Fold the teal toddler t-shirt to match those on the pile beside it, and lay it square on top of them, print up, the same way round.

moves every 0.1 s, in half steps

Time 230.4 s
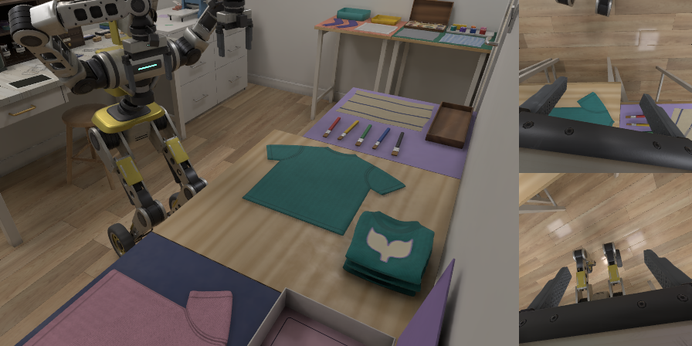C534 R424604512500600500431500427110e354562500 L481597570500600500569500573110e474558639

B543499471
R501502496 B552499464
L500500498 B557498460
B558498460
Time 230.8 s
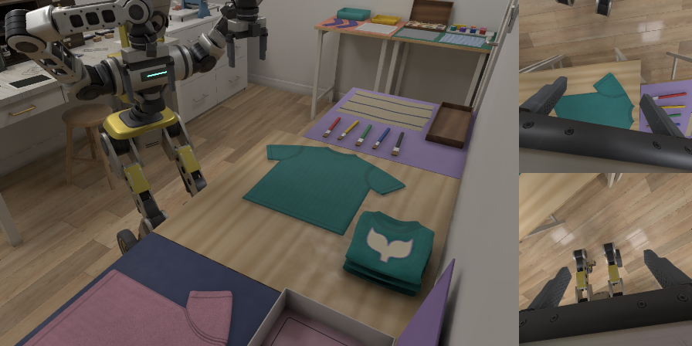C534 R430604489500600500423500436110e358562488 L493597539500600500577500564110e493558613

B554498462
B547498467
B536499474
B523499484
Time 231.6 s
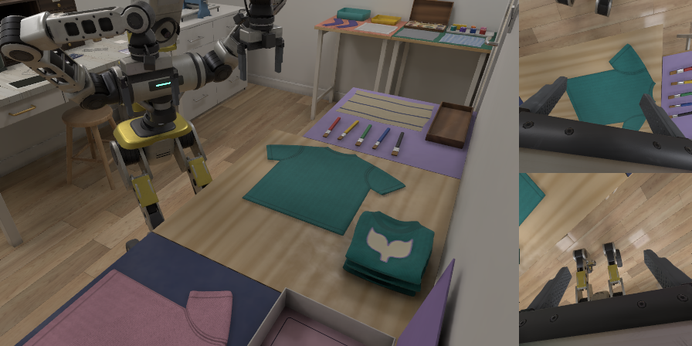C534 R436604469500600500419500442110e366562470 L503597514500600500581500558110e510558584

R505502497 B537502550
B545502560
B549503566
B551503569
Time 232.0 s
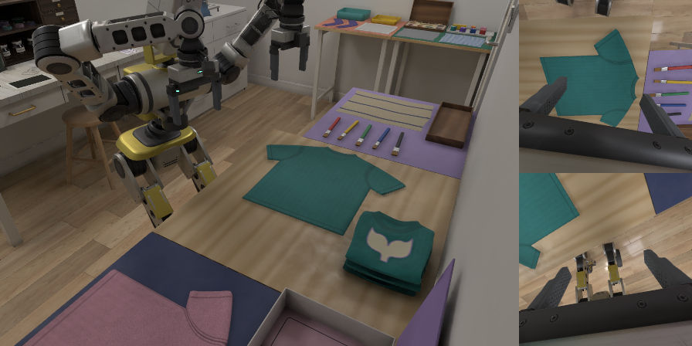C534 R470604460500600500432500426110e396562450 L526597518500600500568500574110e518558588

R502500500 B550503569
B547503565
B541503556
B532502545
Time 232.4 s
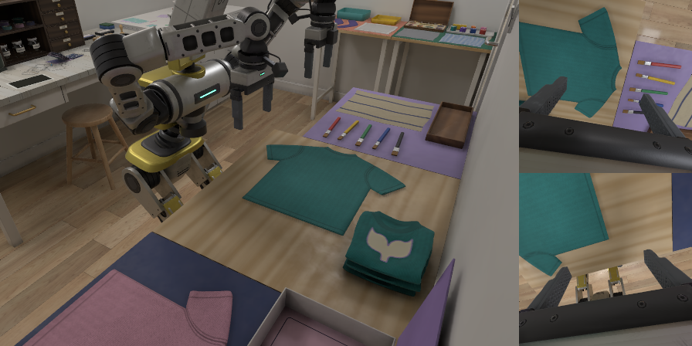C534 R503605458500600500447500415110e433562434 L547597526500600500553500585110e525558593

B522501532
B512500517
R496500499
L498500498
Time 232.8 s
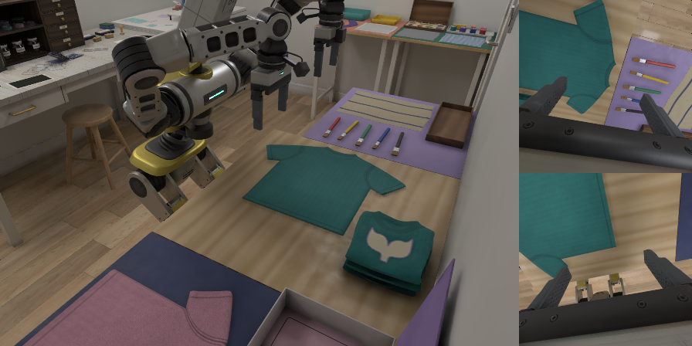C534 R510605458500600500451500413110e445562430 L551597528500600500549500587110e527558595

hold
L500500500
hold
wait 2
R500502500500502500460 L498502500500498500460
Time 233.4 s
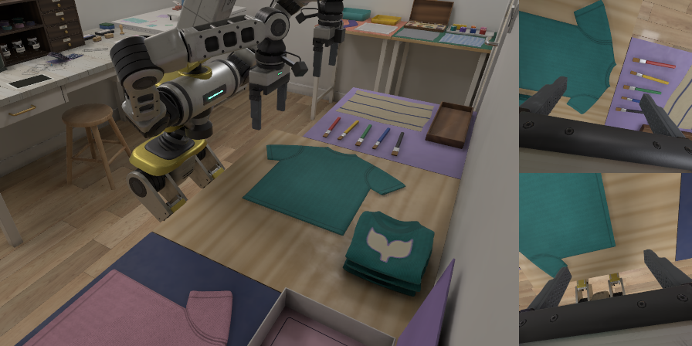C534 R509604458500600500451500413110e444562430 L551597528500600500549500587110e527558595

R498504500500502500460 L494506501500496500460e507506504
R498508502500506500460 L490512500500492500460e511510506
R498514502500510500462 L487516501500488500460e509510508
R494518501500512500500 L482520500500484500500
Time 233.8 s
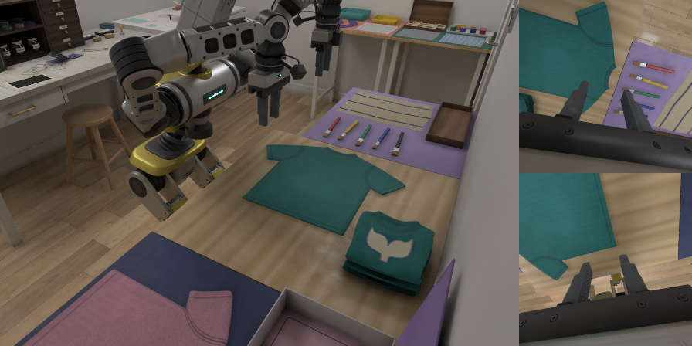C534 R509606459500600500448500415043e444563430 L549599528500600500545500589050e528560596

R491522502500514500500 L478526499500480500500e504508511
R491526502500518500500 L473532500500474500500e510514512
R493530505500522500500 L469536502500470502500e514516513
R491534504500524500500 L467540501500468502500e512514513
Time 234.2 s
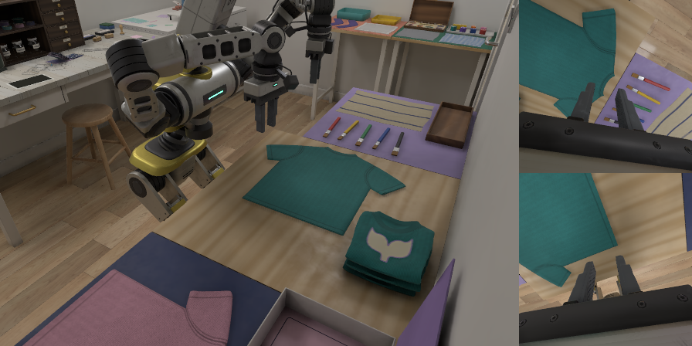C534 R507612459500600500436500423032e442563429 L543606528500600500526500597032e530562599

R491536504500524500500 L465542501500468500500e506508510
R491534502500524500500 L467542499500466500500e505508507
R491534502500526500500 L469540500500466500500e507512506
R491534502500526500500 L469540500500466500500e505508505
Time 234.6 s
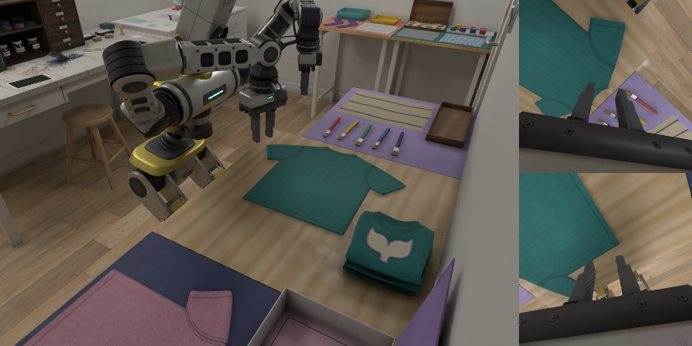C534 R505620460500600500423500437032e441564428 L535616528500600500500500600032e532564600

R491534502500526500500 L469540500500466500500
R493534505500524500500 L471540500500464500500e504502501
R493534505500524500500e500508492 L473540500500464502500e510508500
R493534503500526500500e503516484 L475538501500466502500e506506499
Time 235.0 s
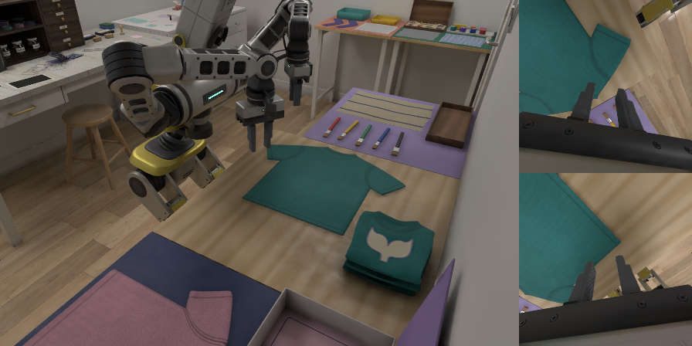C534 R503628461500600500412500453032e440564427 L529625528500600500473500596032e533565600

R494534501500526500500 L475536501500466500500
R493532503500524500500 L477538501500466500500
R493532503500524500500 L479538502500466500500e504500493
R496534501500526500500 L480536500500466500500e510506490
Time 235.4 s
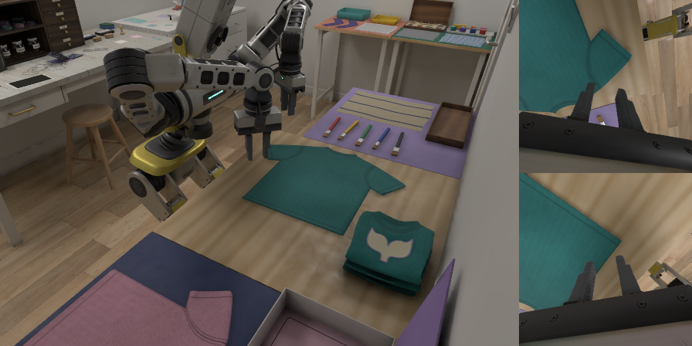C534 R502635461500600500404500471032e441566426 L524633529500600500449500586032e533565599

R496532501500526500500e504512491 L480534500500466500500e506504489
R495532503500526500500e505520485 L482534500500466500500e501496488
R495532503500524498500 L484534499500466500500e497492487
R496530501500524498500 L486534499500466500500e497490485
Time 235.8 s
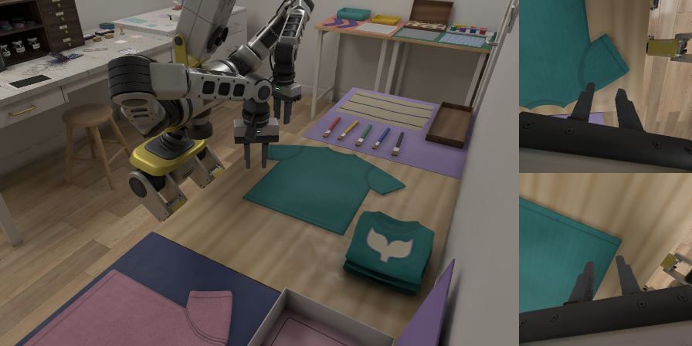C534 R501641462500600500401500488032e443569424 L520640529500600500431500572032e533564596

R496530501500526500500 L485534501500464500500
R496530501500526500500e510512492 L487534501500464500500e505498485
R496530501500524500500e511522486 L487532501500466500500e513508486
R498530502500524500500 L490532500500466500500
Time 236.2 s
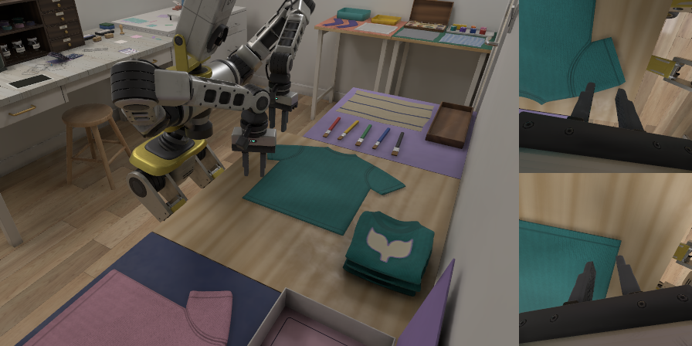C534 R500649462500600500401500510032e444571422 L517649529500600500413500549032e534564592

R498530502500526500500 L492532498500466500500
R498530500500526500500e510514492 L492532500500466500500
R498530500500524500500e511524486 L492530500500466500500
R498528500500524500500 L494528499500468500500
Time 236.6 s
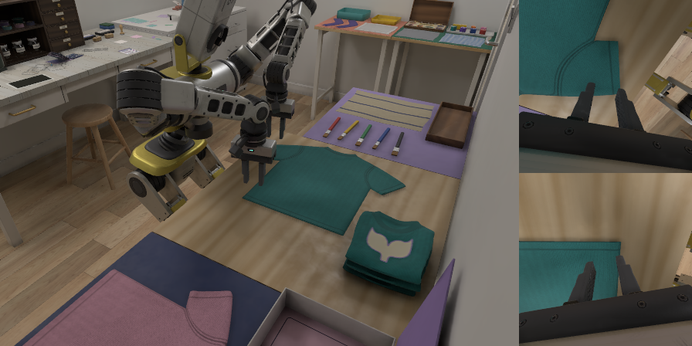C534 R500656462500600500404500529032e447575421 L515656529500600500403500524032e534563587

R500524502500522500500 L498526502498470500500e507506485
R500522502500518500500 L498522502498474500500e516516493
R500518500500516500500e506516493 L498518500500478500500
R498514500500514500500e504522489 L498514498500482500500
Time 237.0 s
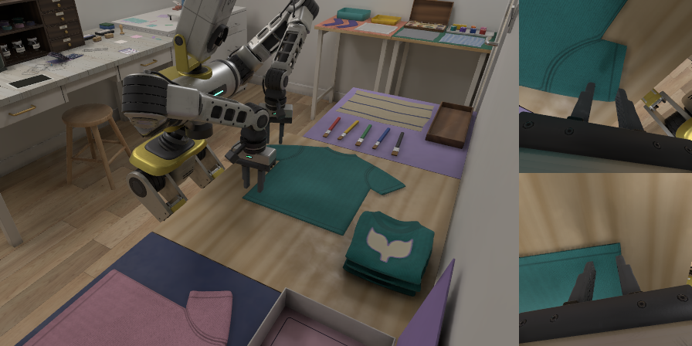C534 R500661462500600500410500543032e449577420 L514661529500600500400500504032e536564584

R498512500500510500500e502516490 L500510500500486500500
R502508500500506500500 L502508502500490500500
R502504500500504500500 L500504500500494500500
hold
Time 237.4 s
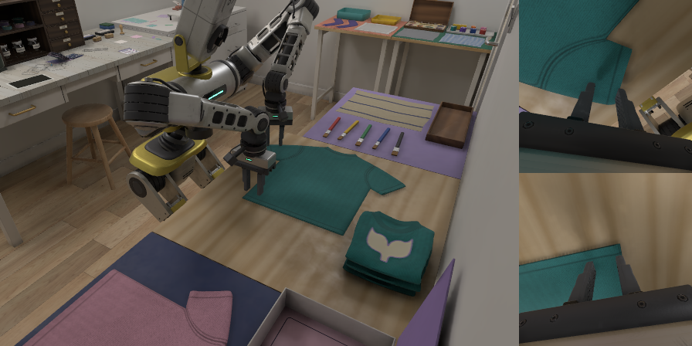C534 R500663462500600500413500549032e450579419 L515662529500600500400500496032e536564582

hold
hold
R498504500 L500504500
R498510502 L498510500
R498514502 L496514499
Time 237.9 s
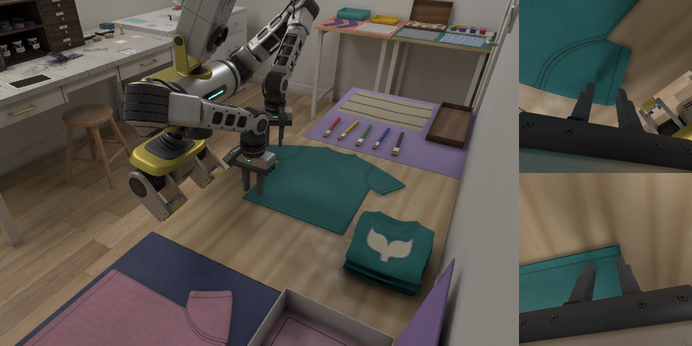C534 R499664462500600500413500549032e450579419 L514663529500600500400500495032e536564581

R498514502 L498514500
R496510501 L498510502
L498506502
R500500500 L500506500
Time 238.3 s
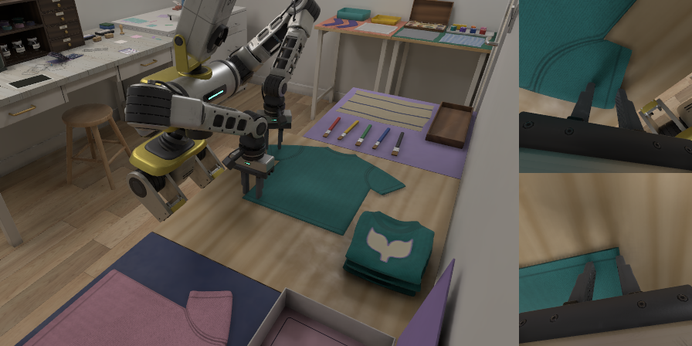C534 R499666463500600500413500549032e451580419 L514666529500600500400500496032e537565579

R500502500 L500506500
L500504500
R500504500 L500504500
L500506500
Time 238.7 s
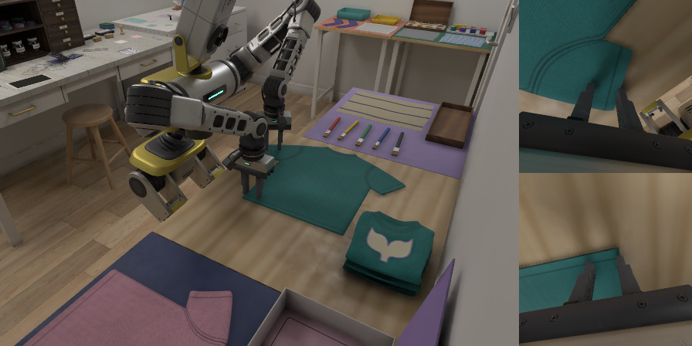C534 R499666463500600500413500548032e451580419 L514667529500600500400500496032e537565578

R500502500 L500506500
R500502500
L500502500
R500502500
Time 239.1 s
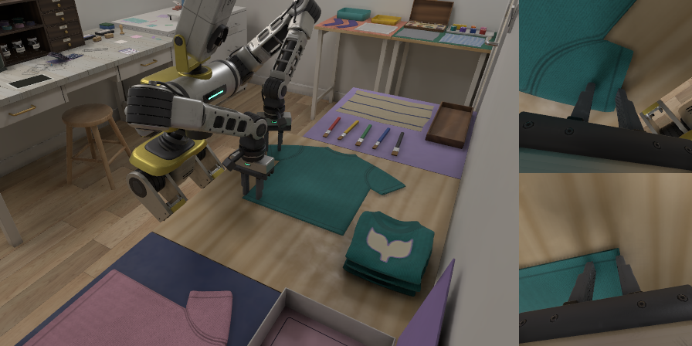C534 R499667463500600500413500548032e451581419 L514668529500600500400500496032e537565578

R500504500 L500504500
hold
R500502500
hold
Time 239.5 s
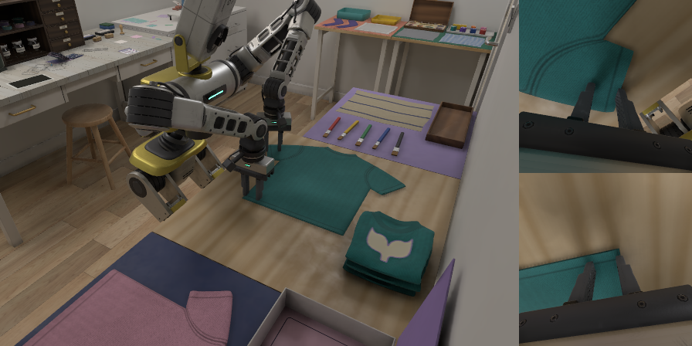C534 R499667463500600500413500548032e451581419 L514668529500600500400500496032e537565578

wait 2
R500502500
R500504500
hold
R500502500
R500504500
hold
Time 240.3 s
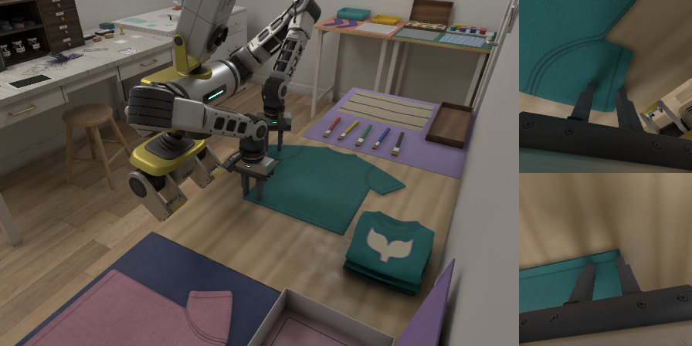C534 R499668463500600499413500549032e452581419 L514668529500600500400500496032e537565578

hold
R500504500
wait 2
R500504500502500500497 L500504500500500500497
hold
R500504500500500500497 L500504500500500500497
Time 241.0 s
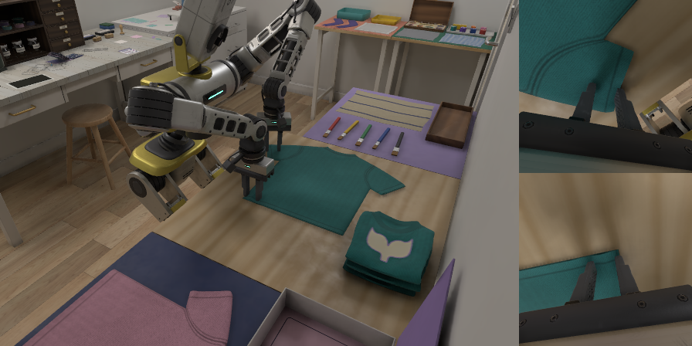C534 R499668463500600500413500549027e451581418 L514668529500600500400500496029e537565578

L500504500500500500497
R500506500500500502497
L502504500500500500497
R498504500502500500497
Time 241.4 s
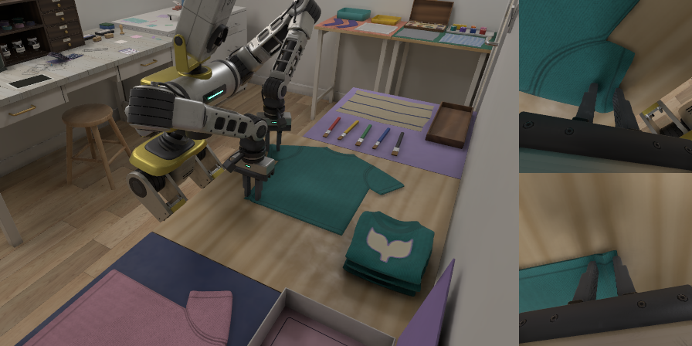C534 R499668463500600499413501549024e452581419 L514668529500600500400500496025e537565578

L500504500502500500497
R498506500500500500497
R498506500500500502500 L500504500500500500497
R498506500500500502497
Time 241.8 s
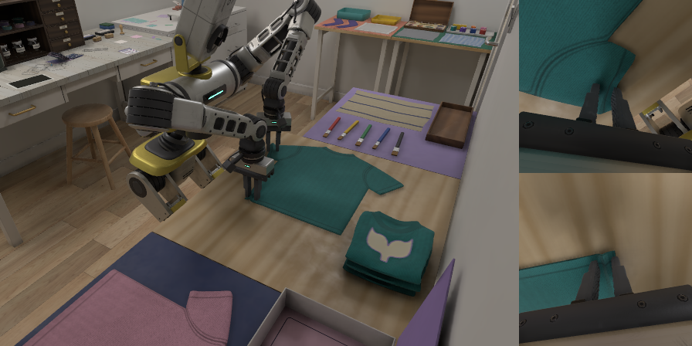C534 R499668463501600500413501549016e451581418 L514668529500600500400500496019e537565577

L502504500500500500497
R498504500502500502497
L502504500500500500497
R500506500500500500497
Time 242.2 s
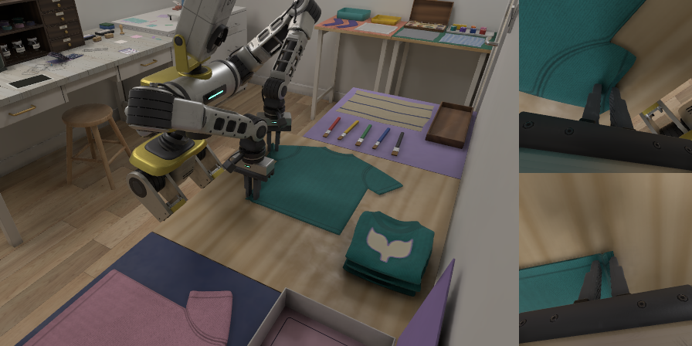C534 R499668463500600500413500549011e451581418 L514668529500600500400500496014e537565578

L500504502500500500497
R498506500500500500497
L500504500500500500497
R498506500502500502497
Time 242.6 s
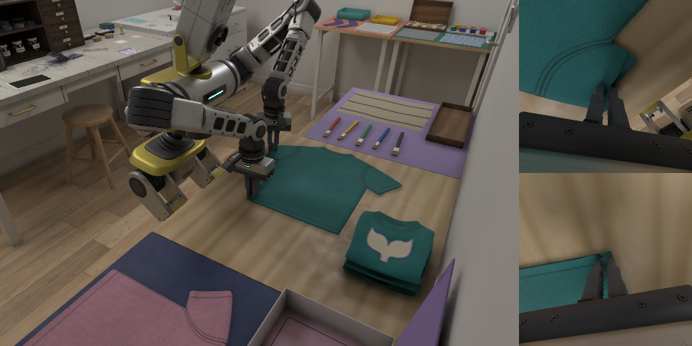C534 R499668463501600500413501548005e451581418 L514668529500600499400500496008e537565578

L500504500502500500497
hold
L500504500500500500500
hold
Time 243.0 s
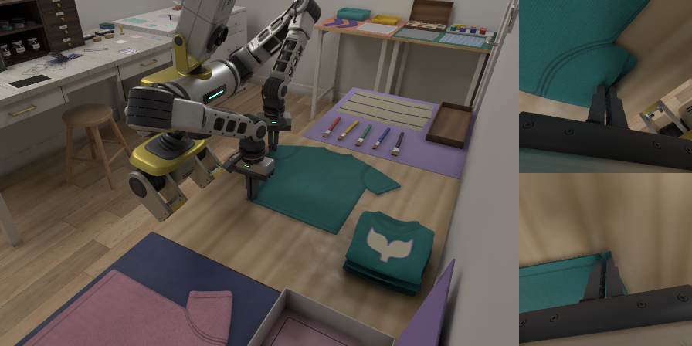C534 R499668463500600500413500548005e451581418 L514668529500600500400500496005e537565577

R500504500500500500506
L502504500500500500506
R498506500
hold
hold
L500506500
hold
L500504500
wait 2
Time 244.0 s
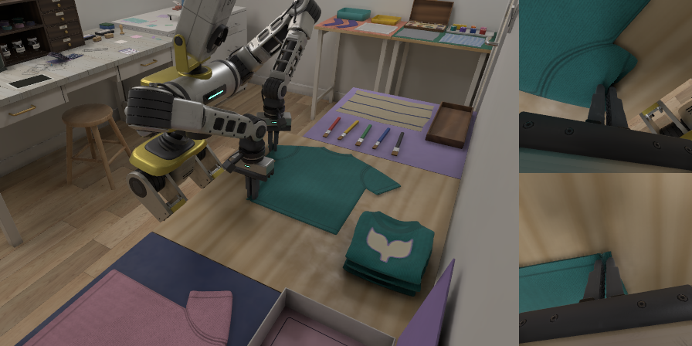C534 R499668463501600500412501548005e451581418 L514668529500600500400500496005e537565578

hold
R500504500500502502500 L502500500
R500502500501502504500 L500496500502500500500
R500500500 L500492500
R500498500 L502486500
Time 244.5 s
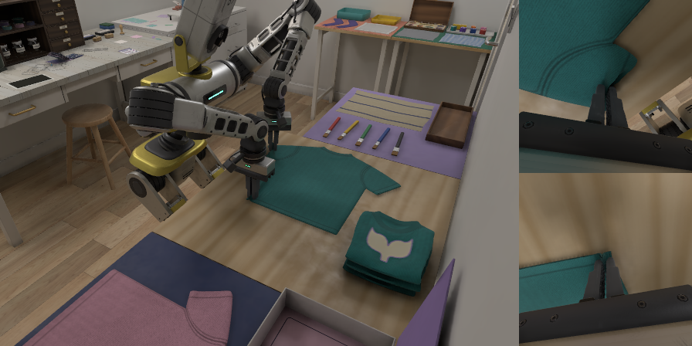C534 R499668463499600500413499549005e452581418 L514667529500600501400500496005e537565578

R500496500 L502480498500502500500
R500492500 L505476497500504500500
R502490498 L507470495500506500500
R504490499 L510466494500508500500
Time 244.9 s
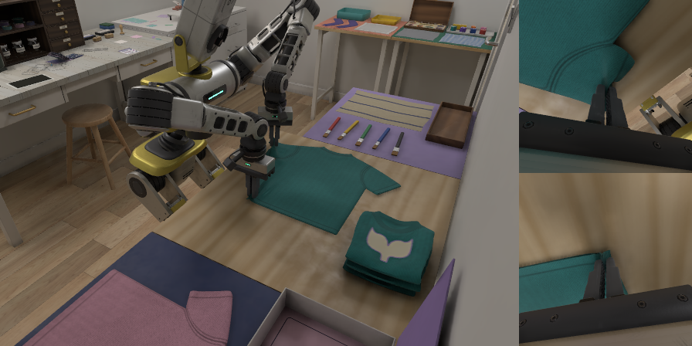C534 R499666463499600500413499549005e451581418 L515661528500600500400500498005e536565583

R505490497 L514464493500510502500
R505488497502500502500 L519464490502512502500
R505488497503500505500 L523466489502516502500
R507490497503500507500 L526468485503518505500
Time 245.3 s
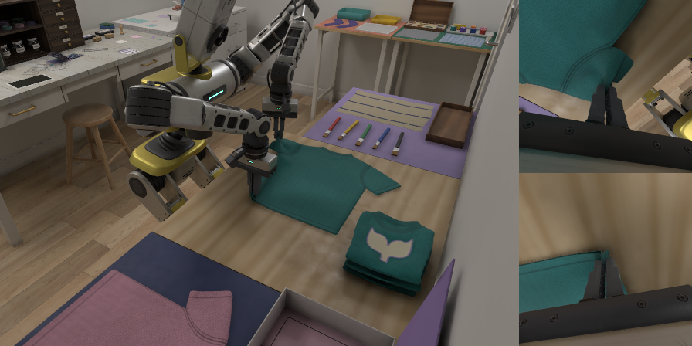C534 R500664462497600502413497549005e451581418 L519653526498600501400498508005e537566587

R507492495505500507500 L528470484503518507500
R509492496504500509500 L530472484503520507500
R509492496504500509500 L532476482503522507500e510508494
R509492496506500510500 L535480481502524509500e511510488
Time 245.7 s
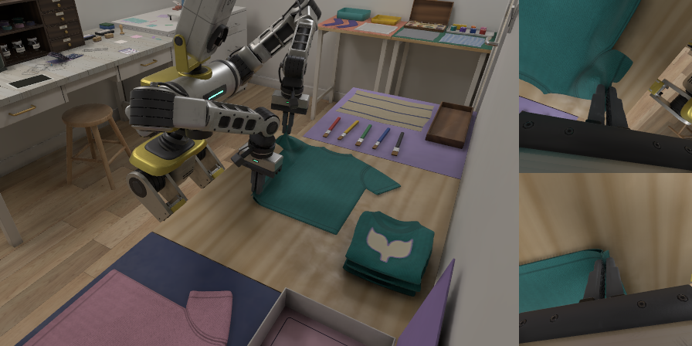C534 R502661461491599505413490549005e452581419 L525647522493600504403493523005e539568587

R510494494506500511500 L537482479502524511500
R510494494505500513500 L540486478502526511500
R510496494507500514500 L540490478502526511500
R511496494508500512500 L540494478502526511500
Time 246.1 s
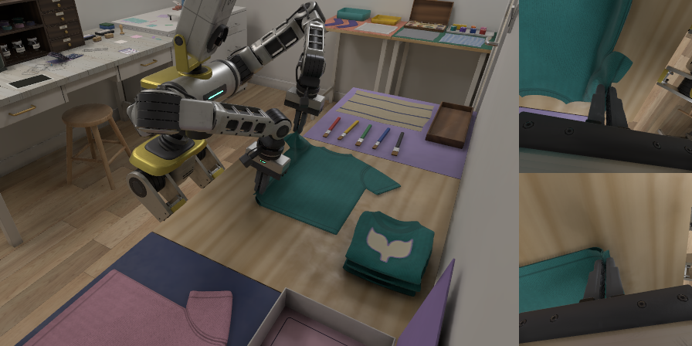C534 R504660460481598510415479548005e456583419 L534643517486599508410484541005e543573584

R511498494508500512500 L540498478502526511500
R510500494507500514500 L540502478501526513500
R510500494507500514500 L540506478501524513500
R511500494507500514500 L538508477499524512500
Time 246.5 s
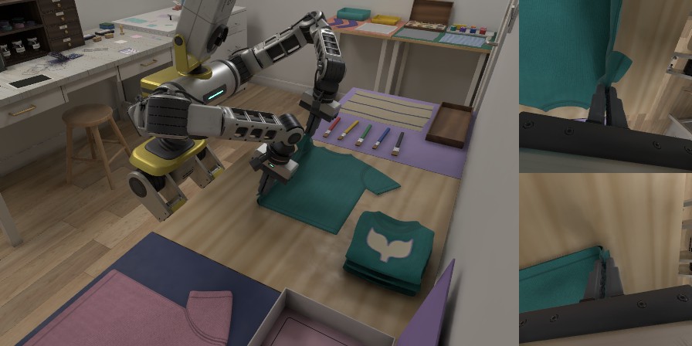C534 R506660458472595515418468547005e460586420 L543644513478597512422475557005e547578576

R510502494508500512500 L537512479499524512500
R509504496508500512500 L537516481499524512500e510524463
R509504496508500512500 L532520482499522512500
R509506496506500511500 L530524482497520512500
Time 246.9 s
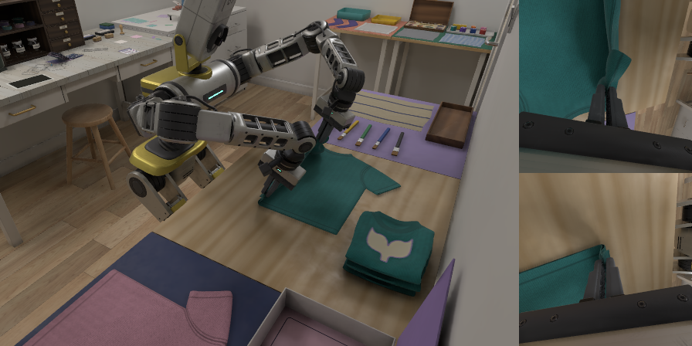C534 R508660457464591520421459545005e465589421 L550646509472595516434469569005e549584568

R507508495506500511500 L530528484497518512500
R507508495506500511500 L527530487498516510500
R505508497504500509500 L521532486498516508500
R505508497505500507500 L519534488498514508500
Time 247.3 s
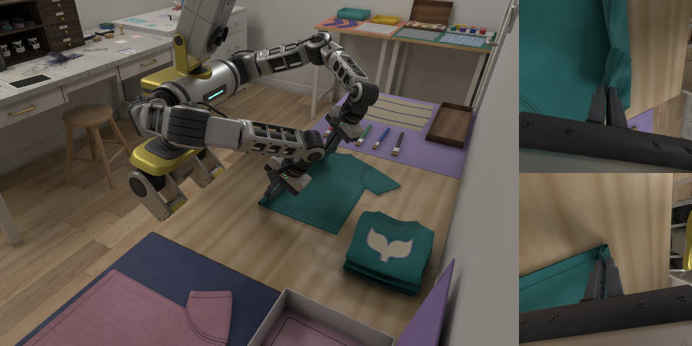C534 R510662457456586525425449543005e469593422 L556653505466592519449465578005e551592562

R505510497503500507500e513508507 L516534491499510506500
R504510499503500505500e512502509 L511534494499508506500
R502508500502500502500e507504504 L507530497499506504500
R500508498500500502500 L504526499
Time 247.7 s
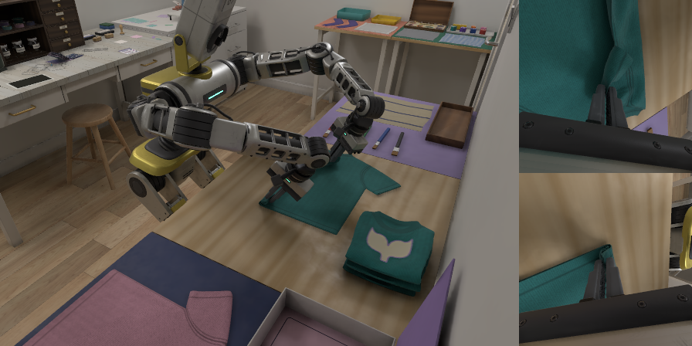C534 R511664456453584527427446541005e471594424 L559660504463591521455463581005e552598557

R500506498 L502520498500502500500
R500504500 L502516498
R500504500 L502512498
R500502500502500500500
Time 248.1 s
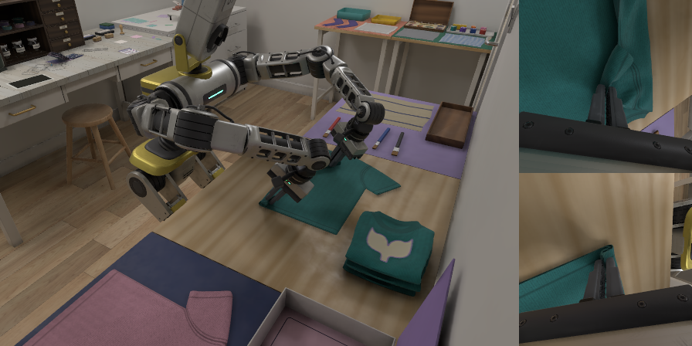C534 R511665456452584526427445541005e472595424 L559664503463591521456463582005e552600556

L500504500
hold
hold
hold
R500502500497500495513 L500500500497500497514
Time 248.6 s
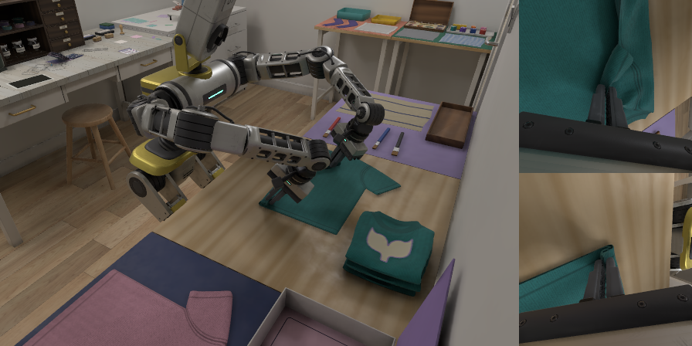C534 R511665456452583527427445541005e472595424 L560665503463591521456463582005e552600556

R500500500492500488500 L500500500495500495500
R498498500490500481500 L498500500492500490500
R500500500489500477500 L500498500491500486500
R500500500487500475500 L500498500491500484497
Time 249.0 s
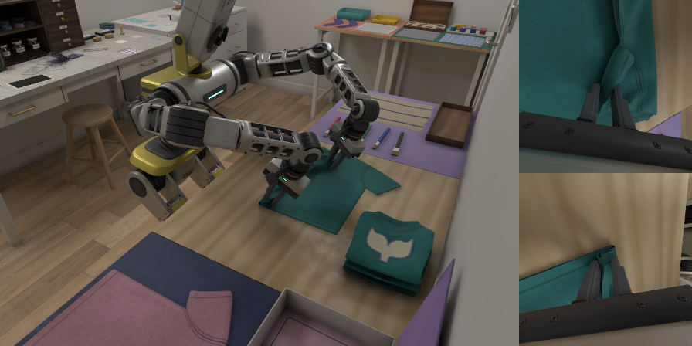C534 R511665456463591521421458544018e467591422 L559665503470594516454471584019e553598561

R500500500487500477500 L500500500491500484500
R500500500490500481500 L500500500493500486500
R500500500492500488500 L500500500496500491500e496482509
R500500500495500493500
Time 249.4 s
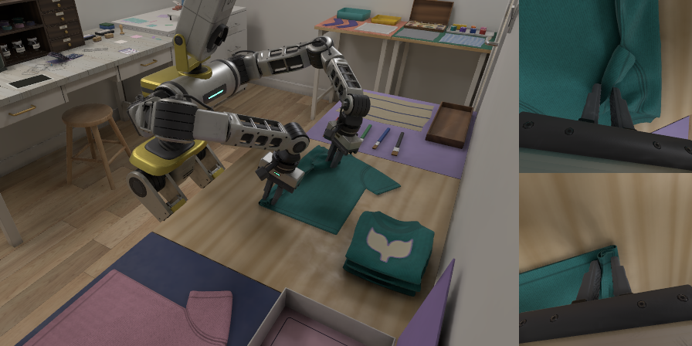C534 R511665456476596513416473547018e462588420 L559665503480597511451480585016e552594565

L500500500
hold
L500500500500500500503
R500500500500500500522 L500500500498500498524
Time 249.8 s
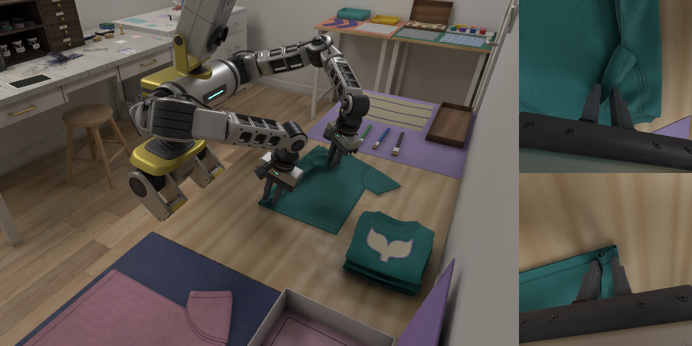C534 R511665456478597512416475547018e462587420 L559665503480597511451480585019e552593565

R500500500496500491500e489484502 L500502500494500490500
R500502500490500479500 L500502500490498481500
R500500500485500474500 L500500502487498477500
R500500498485500474500 L502500500487500475500
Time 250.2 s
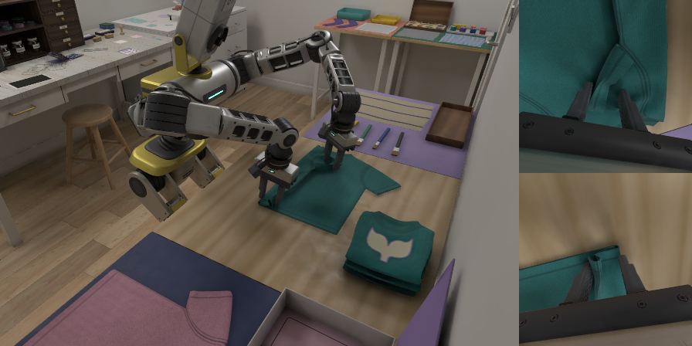C534 R511665456490599505413489549040e458584420 L559665503492600504449493586040e552590569

R500502498485500474500e473494490 L500502500487500475500
R500502500487500475500e476506487 L500502498488500479500
R502500498491500484500 L501502496492500488500
R507500497 L503500495497500495500
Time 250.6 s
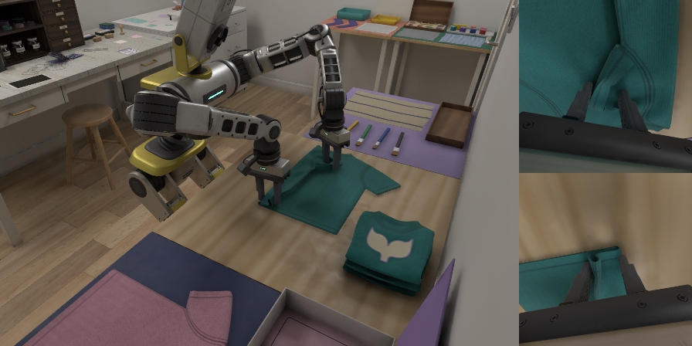C534 R511666456506600496413507549040e454583418 L560665503507600496449507586040e551587573

R514500493 L507500487
R519500490 L509500479
R523500487 L509500475
R525500487 L512500474
